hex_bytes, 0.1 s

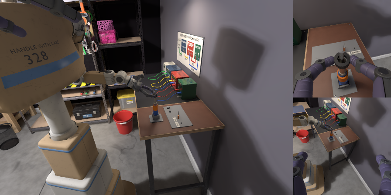R -169 -3 260, 41 54 73, 90 -11 -42, 126, tips 0 -74 146, 0 74 147. L 16 442 846, 84 53 -7, -8 -1 -100, 24, tips 0 21 145, 0 -20 146. Base. Camera 1468, -3 48 88, 100 7 0

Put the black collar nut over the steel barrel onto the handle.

8008008008008008000008008008008008008007F37FD803800800800ECB800800800800800800800800800
